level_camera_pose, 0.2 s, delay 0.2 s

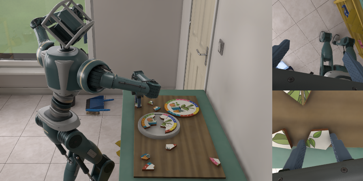R 25 998 1711, 0 100 0, 25 0 -97, 50. L -377 634 1952, 1 100 0, 71 -1 -71, 110. Base. Camera 1033, 1 47 89, 100 -1 0
R506750678500600500525500403050 L406658738501600500571499429110 B500500500

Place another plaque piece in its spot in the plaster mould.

R507745678500600500526500403043
